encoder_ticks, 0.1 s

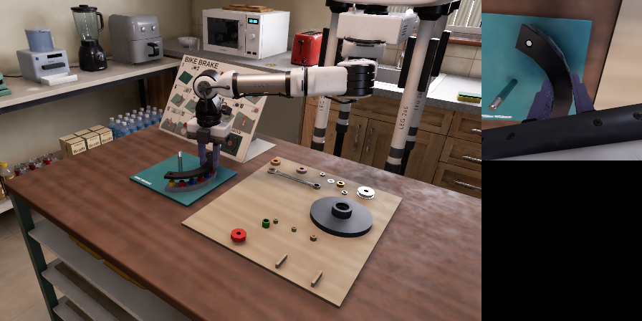R joints -21 100 96 87 80 84 -81, 771 -214 66, 0 0 -100, -28 96 0, 28. Torso joints 662. Base. Camera 1441 361 536, -73 -51 -46, -58 81 2
1808,3183,3145,3035,2959,3004,1126,28,662,0,0,2048

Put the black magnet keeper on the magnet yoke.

1812,3180,3151,3033,2963,3003,1124,1,662,0,0,2048
